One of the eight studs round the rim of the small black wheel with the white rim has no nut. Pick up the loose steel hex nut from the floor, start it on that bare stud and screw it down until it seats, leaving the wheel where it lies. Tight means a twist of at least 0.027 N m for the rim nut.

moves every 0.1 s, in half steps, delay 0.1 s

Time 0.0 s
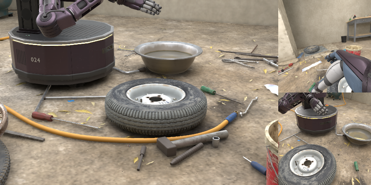C521 R512570683565561546568481429081t513490603i518589604m503590605r489590602l476588586e412580657

hold
Rm500499500
Ri498500500m500484499r500491501l500498501
Ri496500500m500463488r500464495l502480506
Ri496500500m501453468r502446473l505455497
Ri497500500m502464463r502457456l506448473
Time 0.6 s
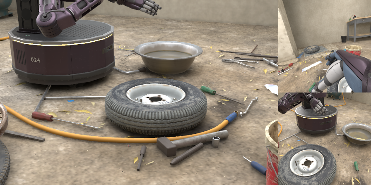C521 R512570683565561546568481429068t513490603i514589604m504552593r489553596l478566591e412580657

Rm501484473r502480463l503468461
Rl501489470
Rm500499495l500500486
Rt500501500i500499500m500500496r500500495l501500495
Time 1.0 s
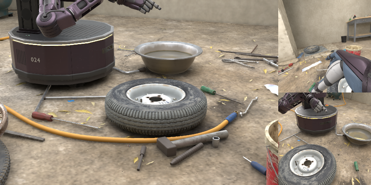C521 R512570683565561546568481429061t513489603i513589604m505536566r491533559l482532553e412580657

R504514506491496501500t500508501i499491500
R512538513480488501500t500512496i500487494
R520562520471482502500t500515490i500485488
R525578524469480503500t500513487i501489488
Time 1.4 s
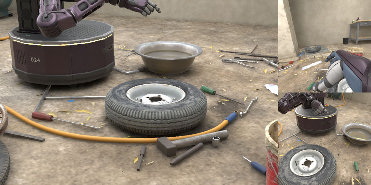C521 R514577685561567543573474437040t513502601i513574599m505537563r491533555l482532550e412581658

R528584527469480503500t500510490i500490493
R528586527469480503500t501511495i501490498
R528586527469482503500t501510498i501493499
R526586527469482503500t501505499i501495499
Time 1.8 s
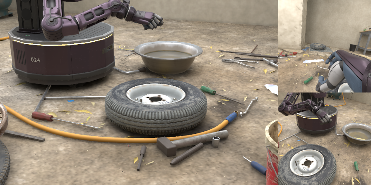C521 R520595690554577535581464455021t514516591i514562592m505537563r491533555l482532550e415586662

R526588529469480503500i500497500
R526586527469480503500
R528584527470482502500t500501500e530514522
R528586529469482503500t499500500
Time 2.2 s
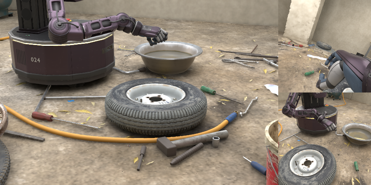C521 R525614695548585524587458475017t514518590i514559592m505537563r491533555l482532550e421589667

R526586527469482503500t500504499i501495498m501500499l500500499
R526584527469480503500t500501500i500499499m501500500l500501500
R523574525468480501500t500501500i500501500
R520562522467482503500
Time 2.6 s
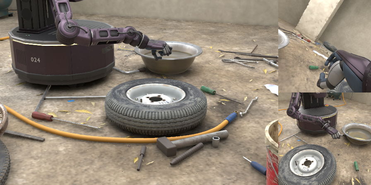C521 R530631701544589510590456498015t514520590i514557591m506537562r491533555l482533550e428592673

R512540513476486502500
R506516507l500499500
hold
hold
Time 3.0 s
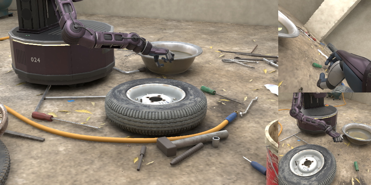C521 R532637702542590504590457508015t514520590i514559591m506537562r491533555l482532550e431593675

hold
R500504500
R500518500e501516496
R500532500e501532496
R500536500e501538496
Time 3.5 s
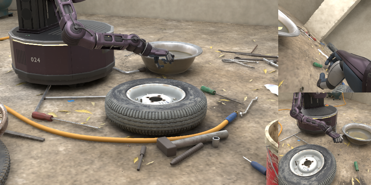C521 R532641702542590504590457508015t514520590i514559591m506537562r491533555l482532550e431596675

R500526500e501528498
Re500512500
hold
hold
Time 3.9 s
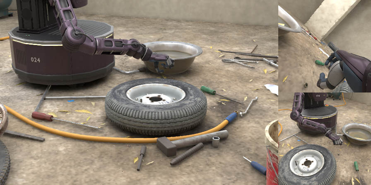C521 R532644702542590504590457508015t514520590i514559591m506537562r491533555l482532550e431599675

hold
hold
R504520500498498512500
R509538499497494525500
R513550499495494530500
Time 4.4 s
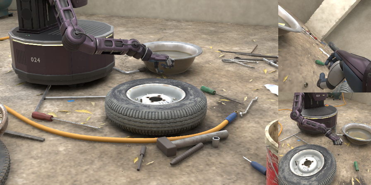C521 R533647702538593503592462509015t514520590i514559591m506537562r491533555l482532550e436597674

R514552497495494532500
R514554497495494532500
R512552496497494531500
R511546498497494531500
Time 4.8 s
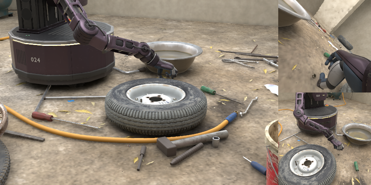C521 R535658701516599502598484514015t514520590i514559591m506537562r491533555l482532550e449590677

R511536498496496528500
R507518498496498518500
hold
R500500500
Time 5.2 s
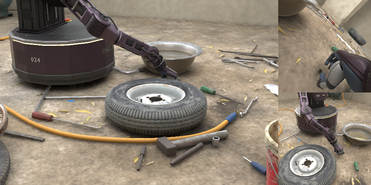C521 R536665701500600500599500517015t514520590i514559591m506537562r491533555l482532550e458586683

hold
hold
R500510500
R500520500
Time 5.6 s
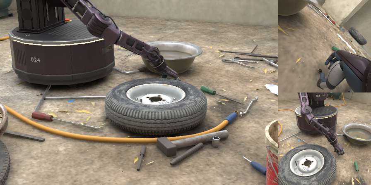C521 R536665701500600500599500517015t514520590i514559591m506537562r491533555l482532550e458586684

R502526501
R503524499
R503518499
R501512498
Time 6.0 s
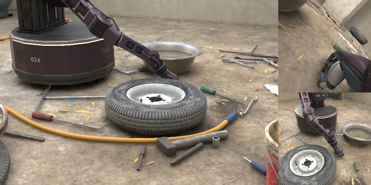C521 R536670701500600500599500517015t514520590i514559591m506537562r491533555l482532550e460588689

R500508500
R498508499
Rt500501501i499502502
hold
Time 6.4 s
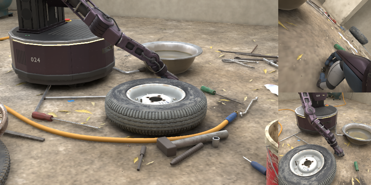C521 R537670701500600500599500517015t514519590i514557590m506537562r491533555l482532550e460588690

hold
R496506499
R496504499t500505501i500497502
R496504499500500500500
Ri500496501
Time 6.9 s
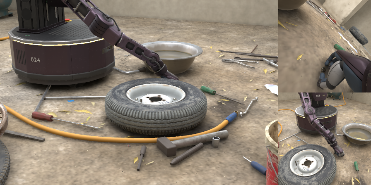C521 R537670701501600500598499517012t514522591i514556591m506537562r491533555l482532550e460588689

Rt501504499i501495500
hold
Ri501495500
Rt499497500i500495500
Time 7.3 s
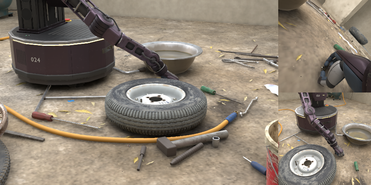C521 R537670701501600500599499517007t515525590i515554591m506537562r491533555l482532550e460588689

hold
Ri500496501
Rt500501500i500499500
Rt501504499i501497499m500500498r500501499l501501499
Rt501505499m500500497r500500497l501500498
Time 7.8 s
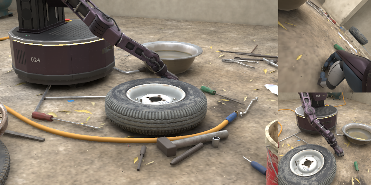C521 R537670701501600500599499517008t514523590i515551591m506537562r491533555l482532550e460588690

Ri501496499l501500498
Rm500500497r500500498l500500498
Rt500502499r500500498l500500498
Rm500500497r500500498
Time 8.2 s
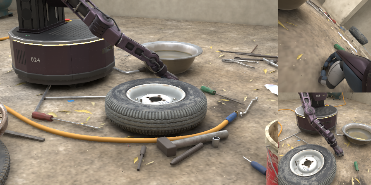C521 R537670700501600500599499517004t515527589i516550590m506537559r492534552l482533548e460588689

Rt500502499i500496499r500500498l501500498
Rm500500497r500501498
Rt500502500l500501498
R496502500m500501498
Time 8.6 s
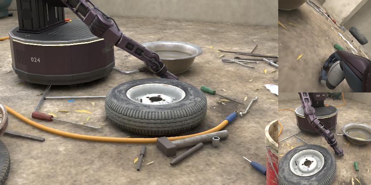C521 R537670701501600500599499517004t514527589i515549590m506537555r492534550l483533546e460588690

R496496500t501503500r500501499
R496488499r500501499l500501499
R498480499i501496499
R500478500t500504499
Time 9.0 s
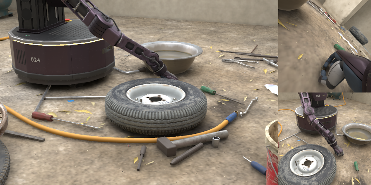C521 R536669700500600500599500517004t515527590i515549591m506538554r492535549l482534544e459588686

R500476500
R500474500
R500474500
R500476500
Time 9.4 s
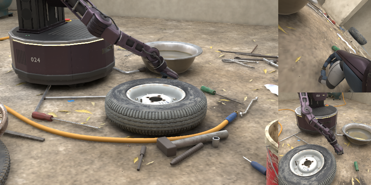C521 R536664701500600500599500517004t514527590i516549591m506538554r492535549l482535544e457586682

R500484500
hold
hold
hold
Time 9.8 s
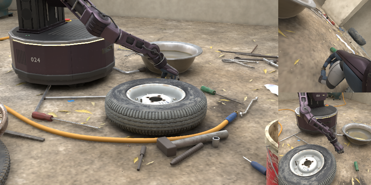C521 R536662701500600500599500517004t514527590i516549591m506538554r492535549l482535544e457585681

R497472497502504490500
R495442496504508478500
R493416495505508470500
R492406493505508470500e444500445
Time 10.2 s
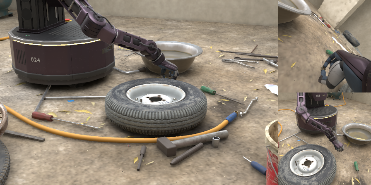C521 R536652700513599502598487513004t514527590i516549591m506538554r492535549l482535544e450586673

R491404478503510469500e444498449
R489414462502510471500
R482440438503510475500
R479468418503510480500
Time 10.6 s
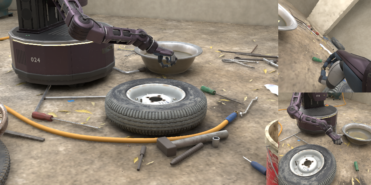C521 R534635692532595502594468506004t514527590i516549591m506538554r492535549l482535544e438585663

R478488404500510487500
R478498402500510496500
R480500403500510506500
R482500404500510513500
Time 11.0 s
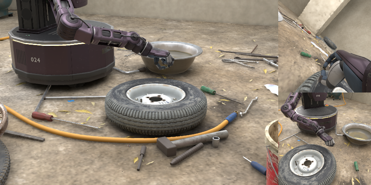C521 R530633672536593500593464499004t514527590i516549591m506538554r492535549l482535544e430581657

R483502402499510519500
R483508406500510523500e520432473
R487530425502510524500
R490552445502510524500
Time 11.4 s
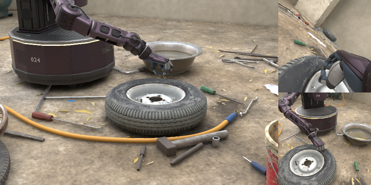C521 R526636654522598498597478492004t514527590i516549591m506538554r492535549l482535544e434570652

R497558473501510526500
R502544490502508524500
R502524501501506515500
R501508503
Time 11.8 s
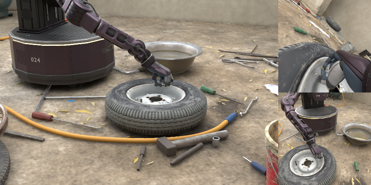C521 R525646650507600499599493487004t514527590i516549591m506538554r492535549l482535544e442569656

hold
R500500500500500500500
hold
R500498500
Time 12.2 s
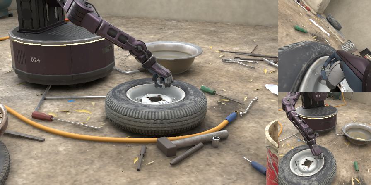C521 R525646650506600499599494486004t514527590i516549591m506538554r492535549l482535544e443569656

R499498502500502500500
R497508501500510500500
R496518499500518500500
R498522499500520500500
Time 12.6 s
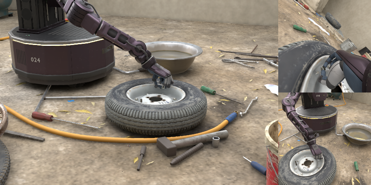C521 R525648650506600499598494480004t514527590i516549591m506538554r492535549l482535544e442571657

R500520500500520500500
R500516500500514500500
R500514500498508499500
R500510500
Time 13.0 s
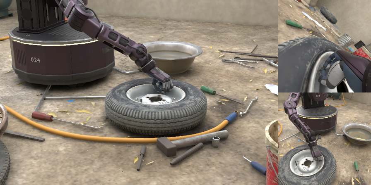C521 R525652650506600498595494470004t514527590i516549591m506538554r492535549l482535544e442575659

R500508500
R500506500
R499506502500500500500
hold
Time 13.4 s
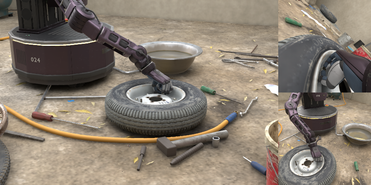C521 R525654650506600498595494469004t514527590i516549591m506538554r492535549l482535544e443576660

hold
R499502502500512500500
R499502502500524500500
R499502502500528500500
R500500500500528500500
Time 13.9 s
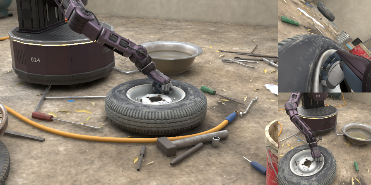C521 R525654650506600497591494459003t514527590i516549591m506538554r492535549l482535544e442578661

R499500502500530500500
R499500502500528500500
R499500502500518500500
Rt502504499
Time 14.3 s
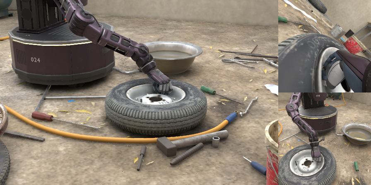C521 R524654650505600497582494443004t514527590i516549591m506538554r492535549l482535544e443581663

R500496500
R500492500
hold
hold
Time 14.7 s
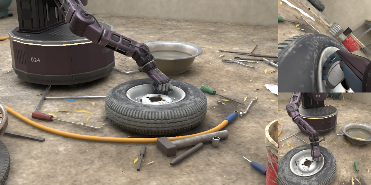C521 R524653650505600497581494442004t515527591i516549591m506538554r492535549l482535544e442580663

hold
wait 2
R499496502
Re503492497
R500496500
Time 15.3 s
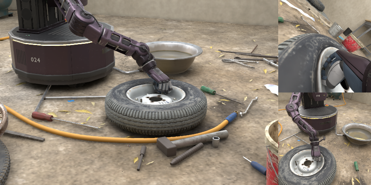C521 R524653650505600497581494442003t515527590i516549592m506538554r492535549l482535544e442580662

Rt501504498i500495498
hold
hold
R500496500i501496498
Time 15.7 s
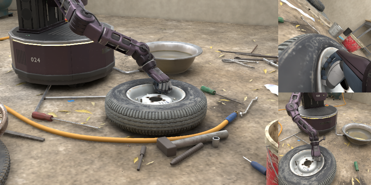C521 R524653650505600497581494442003t515527591i515548592m506538554r492535549l482535544e443579662

R500494500t501503499i501497499m500500501l500500501
Rm500499502r500500501
Ri500497498
Rm500500502r500500502l501499501
hold
Rt500502499i500498499m500500501l500500501
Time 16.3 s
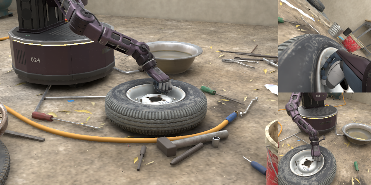C521 R524652650505600497581494442003t515527591i515548592m506537557r492535551l482534546e443579662

Rt500501500i500499500m500500499r500500499l500501500
Rt500499500i500501500
Rt500496500i500503500l500500499
Rt500494501i499505500
Rt500495501
Rt500496500
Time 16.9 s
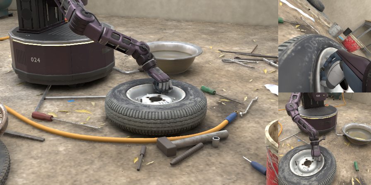C521 R524652650505600497581494442009t514523591i515553592m506537556r492535550l482534545e443579662

Ri500501500
R499498502
R499488502t502498500
R499476502500496500500
R502462501505486498500t502498500
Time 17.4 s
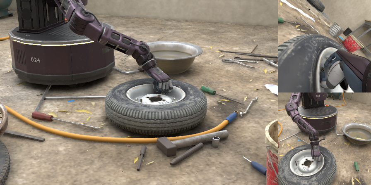C521 R524651650505600497581494442011t514522590i515554592m506537556r492535549l482534545e442578661

R502456501507476498500
R500452500510472497500t500502500i500502500m500499502r500500502l500500501
R499454502510472497500t499503500m500499504l501499502
R497460501509474499500m500500505l501499503
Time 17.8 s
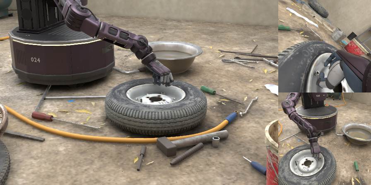C521 R525642650506600503590496456011t516522591i515554592m506536557r492535550l482534545e438571655

R499468502509474499500m499500504r500500502
R499480502i500500499l500499502
R500490500503494499500m500500502r500500502
R500498500500498500500l500500502
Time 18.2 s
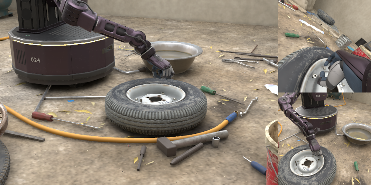C521 R524637651506599509595497469010t515523590i515555592m505536561r492535553l482533548e437568653

Rr500500502
hold
Ri500500501
Rt500498503i499503505
Rt500489511i498513512
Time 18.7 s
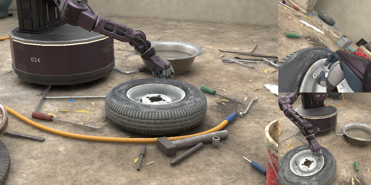C521 R524637651506599509595497469010t515523591i514556593m506536562r492535555l482533550e437568653

Rt500476514i498526513r500499500
Rt500472510i499526507
Rt499478502i501519499r500499501
Rt498488499i501508498
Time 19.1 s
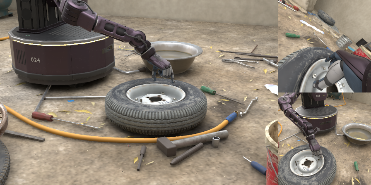C521 R524637651506599509595497469053t515495605i512585605m506536562r492534555l482533550e437568653

Rt498494499
hold
hold
Rt500505501i500495501
Rt500515501i500488501
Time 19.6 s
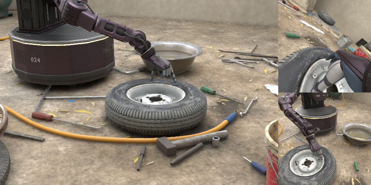C521 R524637651506599509595497469059t513491604i513587604m506536562r492534556l482533550e437568653

Rt500515501i500488501
Rt500512500i500487500
Rt500511500i500488500
Rt500513500i500488500
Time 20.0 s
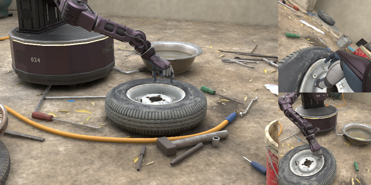C521 R524637651506599509595497469033t513507605i513570605m506536562r492534556l482533550e437568653

Rt500512500i500488500
Rt500509500i500488500
Rt500508500i500493500
Rt500503500i500495500
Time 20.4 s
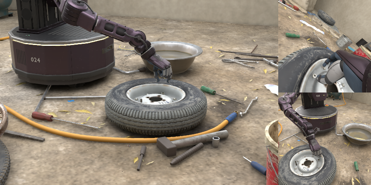C521 R524637651506599509595497469014t513520605i513557605m506536562r492534556l482533550e437568653

Rt500504500i500497500
Rt500504499i500495499
Rt501517495i502483494m500500498r500500498l500500499
Rt500506498i500494498m499500500r500500499l500499500
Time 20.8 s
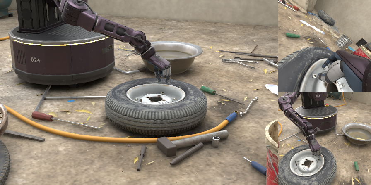C521 R524637651506599509595497469003t513527604i513549604m506536562r492534555l482533550e437568653

R499500502t501513496i502488496m500500498r500500498l500500499
R499508502t499493502i498510503m500500501r500500501l500500501
R499516502
R500522500
